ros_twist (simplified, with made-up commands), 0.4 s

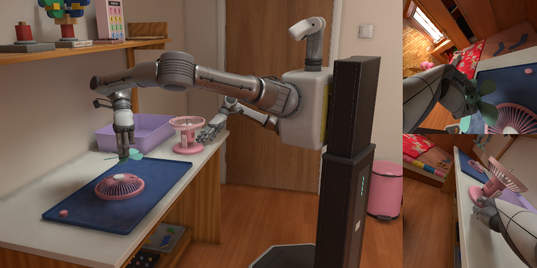R 574 -40 1, 2 6 -100, 10 99 6, 39, tips 30 105 101, 29 155 104, 5 165 111, -19 157 105. L 429 638 177, -6 2 -100, 86 -50 -6, 27, tips 15 -27 134, 26 -70 135, 7 -70 135, -11 -46 60. Base. Camera -540 1296 594, 64 -70 -30, -74 -67 -3

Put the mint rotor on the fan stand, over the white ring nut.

right_twist: {linear: {x: 0.000, y: 0.000, z: 0.000}, angular: {x: 0.00, y: 0.00, z: 0.00}}
right_gripper: {position: 0.024}
right_thumb: {thumb_x: 0.000, thumb_y: 0.000, thumb_z: 0.000}
right_index: {index_x: 0.000, index_y: 0.000, index_z: 0.000}
right_middle: {middle_x: 0.000, middle_y: 0.004, middle_z: -0.004}
right_ring: {ring_x: 0.000, ring_y: 0.000, ring_z: 0.000}
left_twist: {linear: {x: 0.091, y: -0.250, z: 0.044}, angular: {x: 0.00, y: 0.01, z: 0.00}}
left_gripper: {position: 0.012}
left_thumb: {thumb_x: 0.000, thumb_y: 0.000, thumb_z: 0.000}
left_index: {index_x: 0.000, index_y: 0.000, index_z: 0.000}
left_middle: {middle_x: 0.000, middle_y: 0.000, middle_z: 0.000}
left_ring: {ring_x: 0.000, ring_y: 0.000, ring_z: 0.000}
cmd_vel: {linear: {x: 0.000, y: 0.000}, angular: {z: 0.000}}
